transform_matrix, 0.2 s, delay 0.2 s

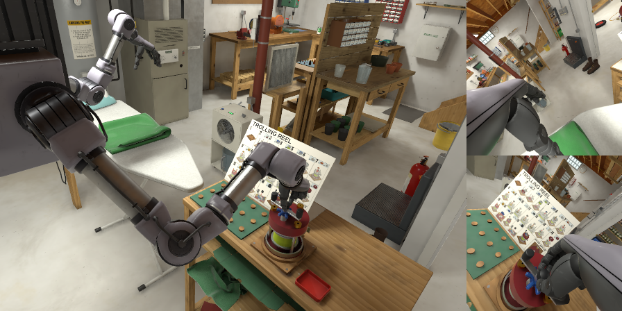R 548 -467 207, 0 0 -100, 95 30 0, 15, tips 12 32 124, 22 60 125, 5 63 125, -11 40 61, -27 38 55. L 592 425 415, 0 0 -100, -100 0 0, 96, tips 15 12 123, 26 -105 124, 5 -106 125, -16 -106 122, -40 -102 103. Base. Camera -107 -871 805, 61 61 -51, 73 -68 7
right matrix: -0.298 0.955 -0.005 0.548 0.955 0.298 0.003 -0.467 0.004 -0.004 -1.000 0.207; gripper: 0.015; thumb: 0.012 0.032 0.124; index: 0.022 0.060 0.125; middle: 0.005 0.063 0.125; ring: -0.011 0.040 0.061; little: -0.027 0.038 0.055
left matrix: 0.000 -1.000 0.000 0.592 -1.000 0.000 0.000 0.425 0.000 0.000 -1.000 0.415; gripper: 0.096; thumb: 0.015 0.012 0.123; index: 0.026 -0.105 0.124; middle: 0.005 -0.106 0.125; ring: -0.016 -0.106 0.122; little: -0.040 -0.102 0.103
base: 0.000 0.000 0.000

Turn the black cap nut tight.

right matrix: 0.081 0.997 0.003 0.549 0.997 -0.081 0.000 -0.467 0.000 0.003 -1.000 0.207; gripper: 0.000; thumb: 0.018 0.054 0.116; index: 0.021 0.053 0.123; middle: 0.005 0.050 0.119; ring: -0.011 0.041 0.057; little: -0.027 0.039 0.053
left matrix: 0.000 -1.000 0.000 0.593 -1.000 0.000 0.000 0.424 0.000 0.000 -1.000 0.415
